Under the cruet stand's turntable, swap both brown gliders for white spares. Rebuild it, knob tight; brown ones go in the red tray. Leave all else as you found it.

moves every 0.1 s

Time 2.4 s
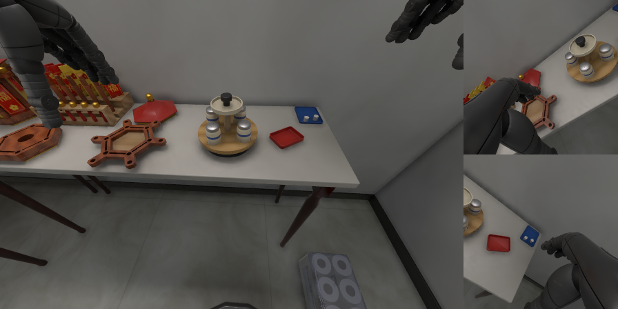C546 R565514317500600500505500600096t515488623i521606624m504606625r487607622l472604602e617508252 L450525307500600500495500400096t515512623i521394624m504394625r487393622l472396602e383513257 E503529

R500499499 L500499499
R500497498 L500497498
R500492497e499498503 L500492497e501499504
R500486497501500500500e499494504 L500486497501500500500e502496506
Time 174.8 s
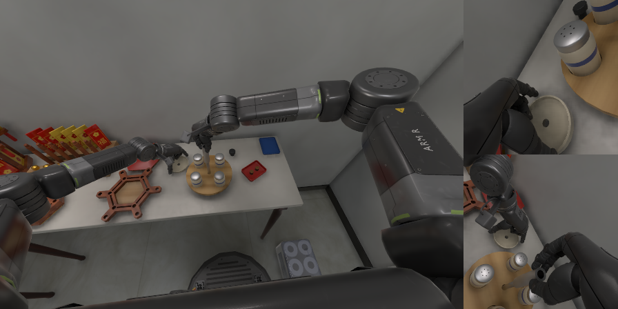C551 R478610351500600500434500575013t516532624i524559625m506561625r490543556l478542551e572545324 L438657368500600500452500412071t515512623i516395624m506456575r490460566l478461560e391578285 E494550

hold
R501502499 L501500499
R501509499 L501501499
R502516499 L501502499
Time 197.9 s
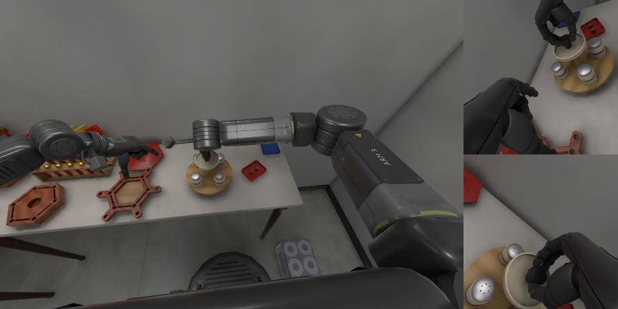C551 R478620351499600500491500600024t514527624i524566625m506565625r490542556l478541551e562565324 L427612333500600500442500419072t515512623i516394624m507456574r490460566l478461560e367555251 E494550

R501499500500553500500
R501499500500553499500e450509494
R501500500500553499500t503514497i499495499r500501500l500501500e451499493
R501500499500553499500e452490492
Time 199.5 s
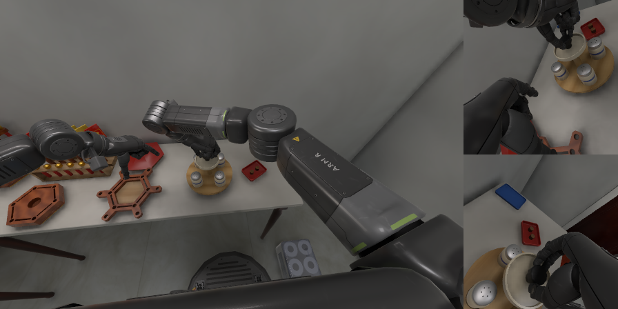C551 R478620351500600501599499513024t515527624i523566625m506566625r490543556l478542551e523560317 L427612333500600500442500419072t515512623i516394624m507456574r490460566l478461560e368555251 E494550

hold
Rt502509498i499496499m500496499
R501499500499499501500t501503500i500499500m500499500
R501499500499495501500t500499500i500501500m500501500
R501499500499486500500t500499500i500501500m500501500
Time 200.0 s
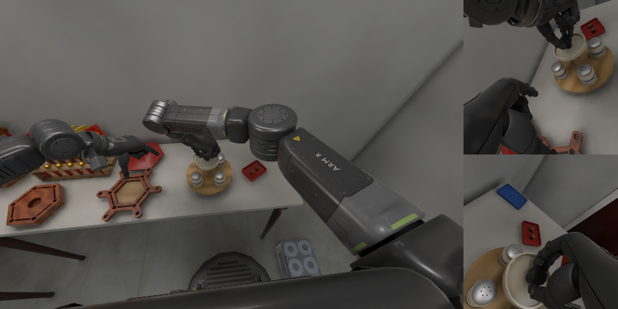C551 R478620351500600500599500516026t515526624i523567625m506567625r490543556l478542551e524560318 L427612333500600500442500419072t515512623i516394624m507456574r490460566l478461560e368555251 E494550

R501500500500476500500t500498500i500502500m500502500
R502500499500463500500t500498500i500502500m500502500
R502499499500453501500t500497500i500503500m500504500e536498512
R502498499500449500500m500503500e540502511
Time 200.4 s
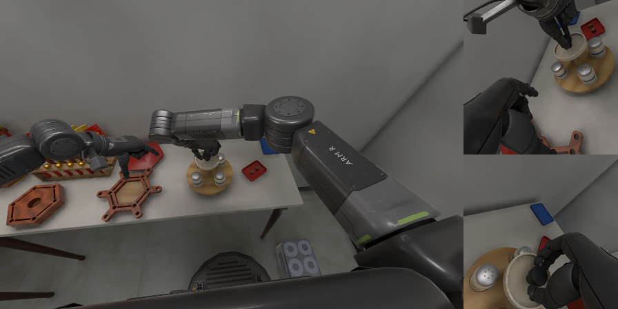C551 R478620351500600500584500555030t515524624i523569625m506569625r490543556l478542551e535558322 L427612333500600500442500419072t515512623i516394624m507456574r490460566l478461560e368555251 E494550

R501499498500448500500
R501499498500449500500i500501500m500501500r500499502l500499501
R501498499500449500500t500499500i500501500l501498503e543488505
R501499499499448500500i500501500m501501500r500498506l500499502
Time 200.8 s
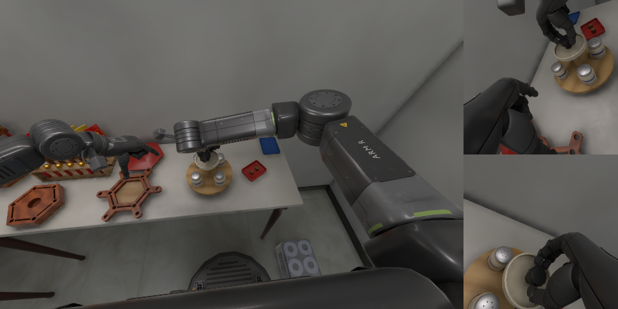C551 R478620351500600500512500599034t515522624i523571625m506572625r490542558l478541552e553556325 L427612333500600500442500419072t515512623i516394624m507456574r490460566l478461560e368555251 E494550

R501499499499448501500i500501500r500500504l501499505e543490500
R501499499500449501500r500499503
R501499499500450501500r500500502
R501498499500456501500r500500502l500500502e521491497
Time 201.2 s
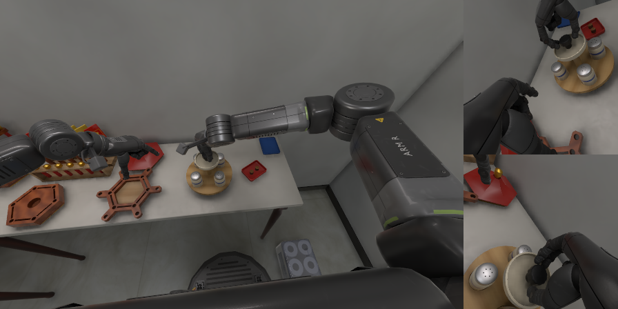C551 R478620351501600500439500579036t515521624i523572625m507572625r490540562l479540557e570553325 L427612333500600500442500419072t515512623i516394624m507456574r490460566l478461560e367555251 E494550

R501499500499463500500r500500502l500500502
R501499500499466500500r500500502
R501499500500467501500r500500502
R501498501500468501500l501500501
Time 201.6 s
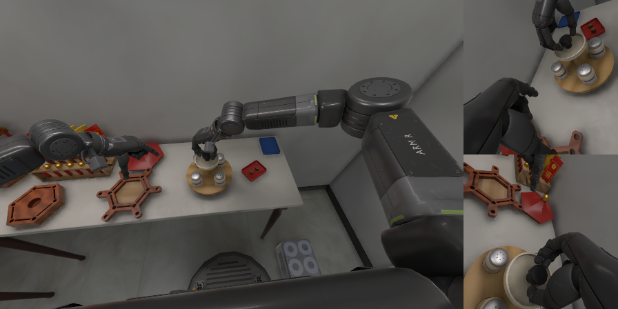C551 R478620351501600500407501537036t515521624i523572625m507572625r490541565l478540559e574550324 L427612333500600500442500419072t515512623i516394624m507456574r490460566l478461560e367555251 E494550

R501499501500469500500
R501499499501466501500e494537499
R501499499500462501500e486547497
R502500499500458500500t500503500i500497500m500496500e473536498
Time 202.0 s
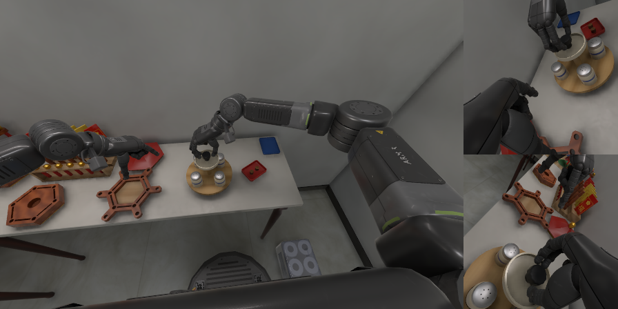C551 R478620351500600500401500488036t515521624i523572625m507572625r490541566l479540559e571564323 L427612333500600500442500419072t515512623i516394624m507456574r490460566l478461560e367555251 E494550

R501499499501453500500t500504500i500496500m500495500
R500499499501453500500t500504500i500496500
R500499498500461500500t500504500i500496500m500495500
R501498499500475500500t500503500i500496500
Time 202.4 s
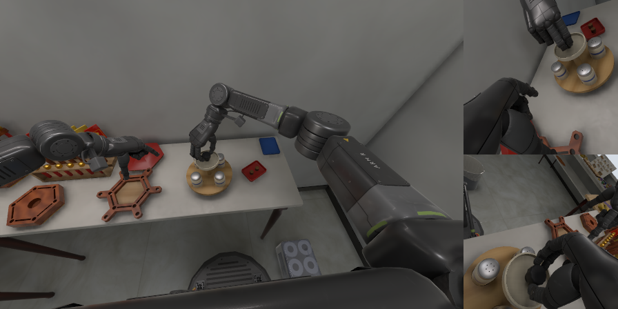C551 R478620351500600499428499430027t515525624i523568625m507567625r490541566l479540559e553568323 L427612333500600500442500419072t515512623i516394624m507456574r490460566l478461560e368555250 E494550

R502498499501499500500t500502500i501500500m500499500
R503499500501521499500t500508498i500498499m500498499r500500498l500500498
R503500500500538499500t500514497i499496499m499496498r500500497e542502499
R502499499500547500500t502513497i499494499m499494498l500500497
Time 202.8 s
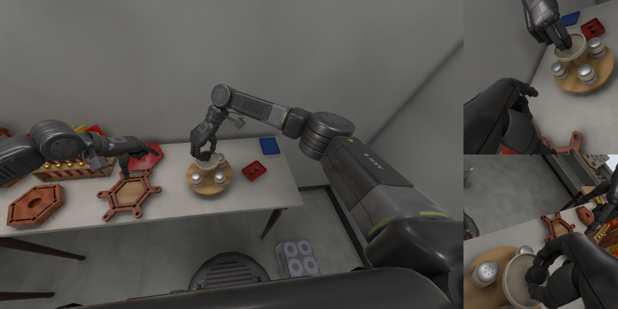C551 R478620351501600500414500449024t514527624i524567625m506566625r490541564l479540558e560569323 L427612333500600500442500419072t515512623i516394624m507456574r490460566l478461560e368555251 E494550

R502499499500546501500t502513497i499493498m500492497r500500497e540492498
R501499499500543501500i499492498r500500497l501500498
R501499499501540500500i499492498l501501498
R501499499501539500500t503513497r500500497l501501498e514490499
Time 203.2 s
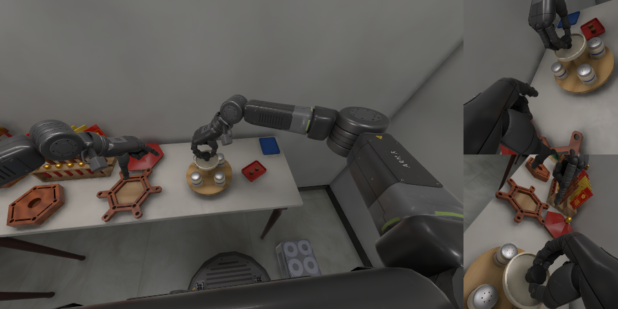C551 R478620351501600500401501511023t514527624i524566625m507566625r490541561l479540555e574564323 L427612333500600500442500419072t515512623i516394624m507456574r490460566l478461560e367555251 E494550

R501499499500538501500
R501500499500538500500r500501497l500500498
R501499499500540500500
R500499499500543500500r500501498l500500498
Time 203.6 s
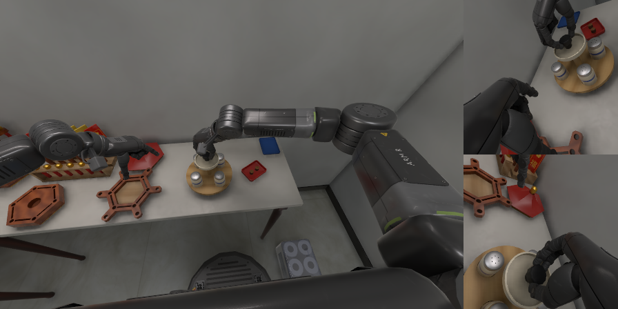C551 R478620351501600500422500563023t515527624i524566625m507566625r490541558l479540553e574563323 L427612333500600500442500419072t515512623i516394624m507456574r490460566l478461560e367555251 E494550

R500500499500546500500
R500500499500551500500
R500499499500553500500t504514497m499493498r499501499l500501499e459509502
R500500500500553500500
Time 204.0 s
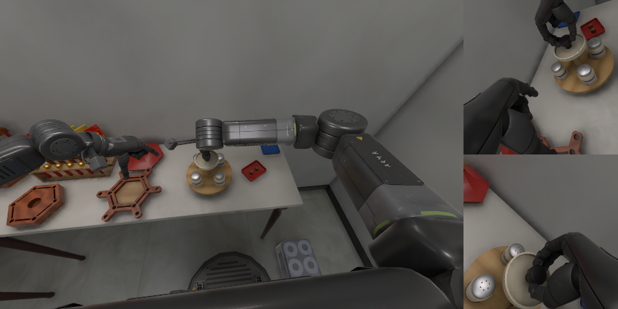C551 R478620351500600500484500599023t514527624i524566625m507565625r490542557l479541552e561567324 L427612333500600500442500419072t515512623i516394624m507456574r490460566l478461560e367555251 E494550

R500500500500552500500
R501500499500553499500e450505495
R500500499500553499500e450491495
R500500500500553499500e451483494
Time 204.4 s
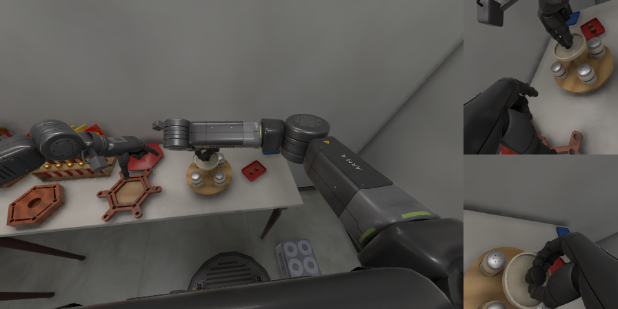C551 R478620351499600500558500582023t514526625i524565625m506565625r490542556l478542551e542569322 L427612333500600500442500419072t515512623i516394624m507456574r490460566l478461560e367555251 E494550

R500500500500553500500e454485491
R501500500500550500500e459484489
R501500500499540500500e467484490
R501500500499528500500e476489492
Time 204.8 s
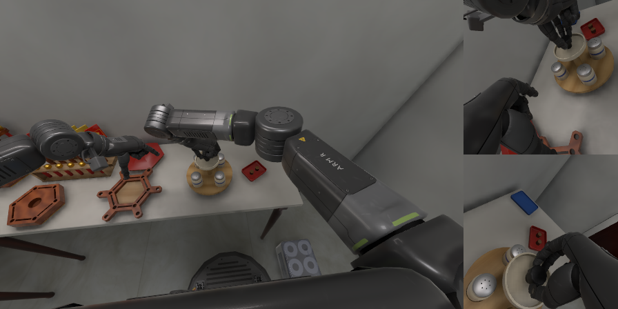C551 R478621351500600501597500525023t514527624i524565625m506565625r490542556l478542551e526562319 L427612333500600500442500419072t515512623i516394624m507456574r490460566l478461560e368555251 E494550

R501499500499514500500
Rt506515496
hold
hold
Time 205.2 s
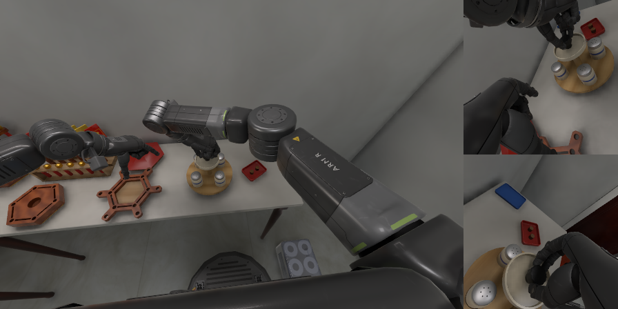C551 R478620351500600500599500513023t515527624i524566625m506565625r490542556l478542551e523560317 L427612333500600500442500419072t515512623i516394624m507456574r490460566l478461560e368555251 E494550

hold
hold
hold
R501499500500500500500
hold
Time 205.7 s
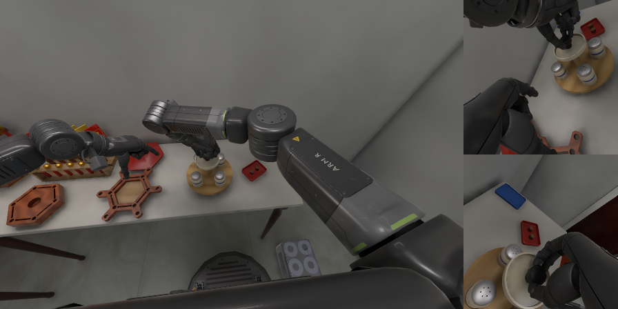C551 R478620351501600501599499513023t515527624i524566625m506565625r490542556l478542551e523560317 L427612333500600500442500419072t515512623i516394624m507456574r490460566l478461560e368555251 E494550

hold
hold
R501500500499499501500t503509498i499495499m500496499
R501500501499496501500t501502500i500499500m500499500
R501500501499487501500t500499500i500501500m500501500
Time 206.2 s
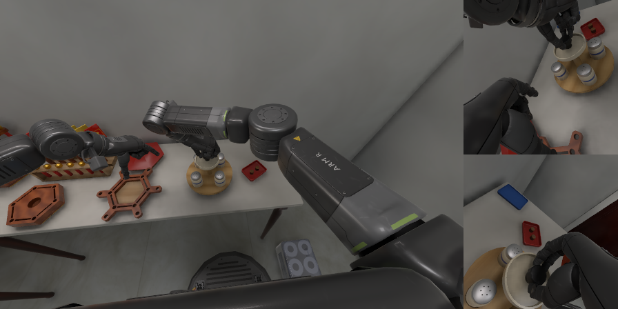C551 R478620351500600500598500518025t515526625i524567625m506566626r490542556l478542551e524560318 L427612333500600500442500419072t515512623i516394624m507456574r490460566l478461560e368555251 E494550

R501500501500477500500t500499500i500501500m500501500
R501500500500464500500t500498500i500502500m500502500
R501500499499454500500t500498500i500503500m500502500e533496512
R502499499499449500500t500495500i500505500m500506500r500499502l500499501e541503511
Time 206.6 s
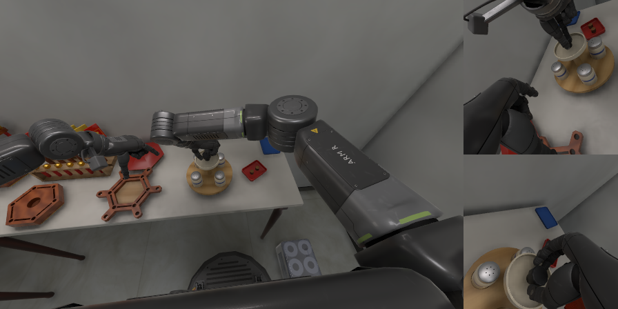C551 R478620351500600500573500568030t515523625i524569625m506568626r490542556l478542551e534558321 L427611333500600500442500419072t515512623i516394624m507456574r490460566l478461560e368555251 E494550

R502498499500448500500t500496500r501497503l501497503
R501498498500448500500t500498500r500499506l500498505
R501500498500448500500r500499504l500499503
R501499499500449501500r500500503l500500502e544489503
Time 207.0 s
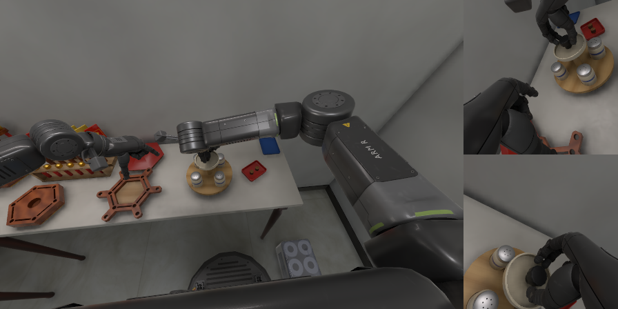C551 R478621351500600500503500600037t515521625i524573625m506573626r490540562l478539555e553557325 L427612333500600500442500419072t515512623i516394624m507456574r490460566l478461560e368555251 E494550

R501499499499448500500r500500502l501500502
R501498499499449500500m501500500r500500502
R502499499500450501500r500500502l501500502e533492497
R502499499500455501500r500500502l500500502
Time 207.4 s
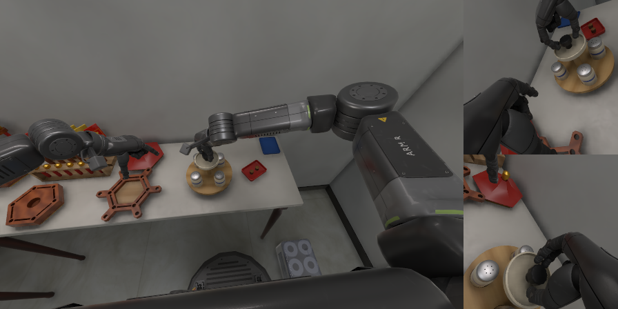C551 R478620350501600501434500575037t515521625i524573625m507573626r490540564l479539558e569552325 L427611333500600500442500419072t515512623i516394624m507456574r490460566l478461560e367555251 E494550

R501498500499461501500r500500502
R500498500499464501500
R501499500500466501500r500500501
R502499501500468500500l501500501
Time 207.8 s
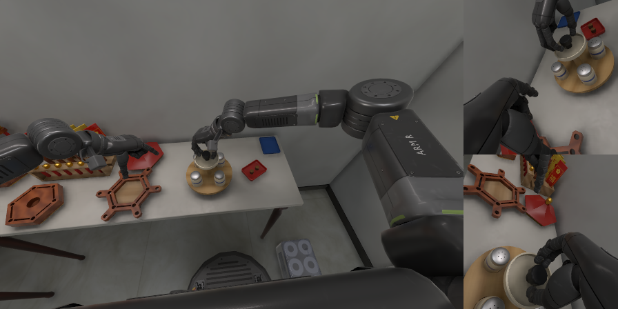C551 R478620351500600500405500532037t515521625i524573625m507573626r490540566l478539559e574550324 L427611333500600500442500419072t515512623i516394624m507456574r490460566l478461560e367555250 E494550

R501498501500468500500
R500498499501465501500e494536498
R501499498501462501500e485546497
R502500499500459500500t500505500i500496500m500495500
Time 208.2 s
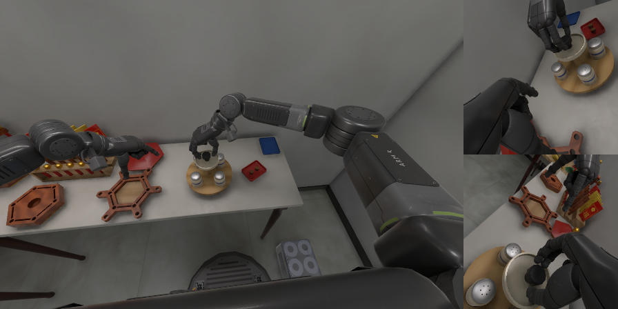C551 R478620351500600500402500480037t515521625i524572625m507573626r490540566l479539560e571565323 L427612333500600500442500419072t515512623i516394624m507456574r490460566l478461560e367555251 E494550

R501500499500454499500t500506500i500495500m500494500
R500499499501453500500t500506500i500495500m500494500
R500499498500461500500t500505500i500495500m500495500
R502499499500476500500t500505499i500498500m500497499
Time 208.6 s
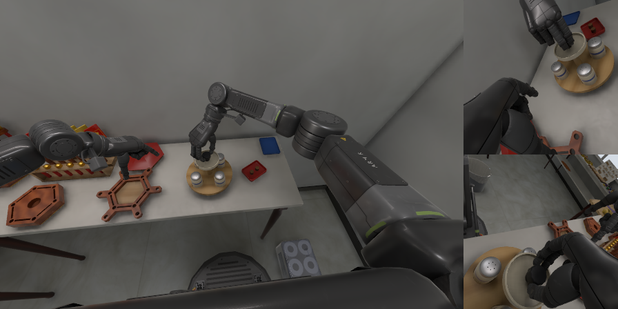C551 R478620351500600499431499428026t516525625i524567626m507566626r490540566l479539560e553568323 L427612333500600500442500419072t515512623i516394624m507456574r490460566l478461560e368555250 E494550

R502498499501499500500t500511497i499496499m500496498r500500497l500500498
R502499500501521500500t500516495i499494498m499494497
R502499500500538500500r500500497l501500497
R502499499500547500500t501515496i499493498m499492497r500500497l501501497e547498498
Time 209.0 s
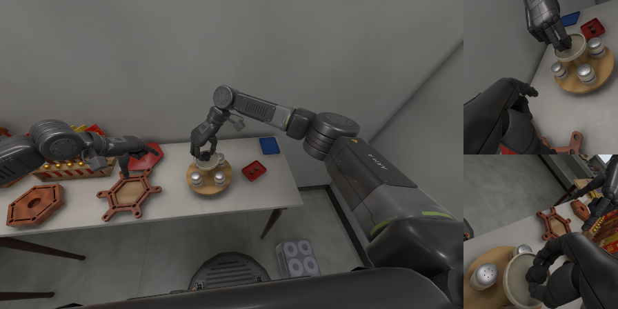C551 R478620351500600500410500457024t515528624i524567625m506566625r490540563l479539557e560569323 L427612333500600500442500419072t515512623i516394624m507456574r490460566l478461560e367555251 E494550

R501498499500546500500i499492498r500500497
R501498499500542500500r500500497l500500498
R501498500501540500500r500500497l500500498
R501498499500539501500
